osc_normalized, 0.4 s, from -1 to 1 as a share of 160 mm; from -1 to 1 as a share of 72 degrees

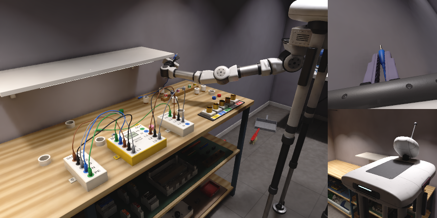R 968 123 226, 45 -87 20, -73 -48 -49, 12. Base. Camera -161 1338 611, 64 -63 -43, -70 -71 0

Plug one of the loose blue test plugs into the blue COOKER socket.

[-0.060, -0.024, 0.479, 0.050, -0.096, 0.101, 1.00, 0.000, 0.000, 0.000]
